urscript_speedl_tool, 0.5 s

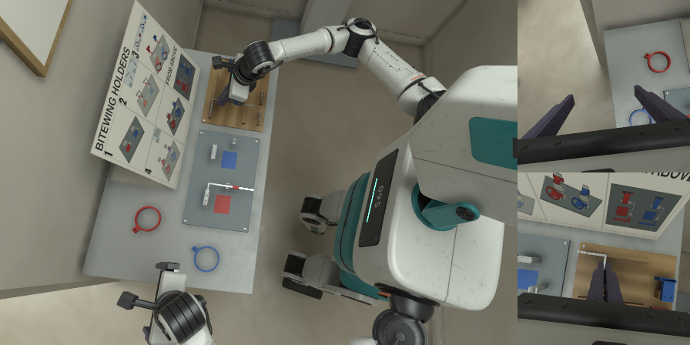R -11 915 497, -34 94 4, 12 0 99, 3. L -148 826 -70, -34 94 4, 11 0 99, 128. Base. Camera 960, 11 95 28, 99 -11 0

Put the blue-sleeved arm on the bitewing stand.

speedl(in_tool([-0.040, -0.217, -0.039, 0.00, 0.00, 0.00]), a=5) # right
rq_move(255) # right
speedl(in_tool([0.000, 0.000, 0.000, 0.00, 0.00, 0.00]), a=5) # left
rq_move(0) # left
set_base([0.000, 0.000, 0.000])
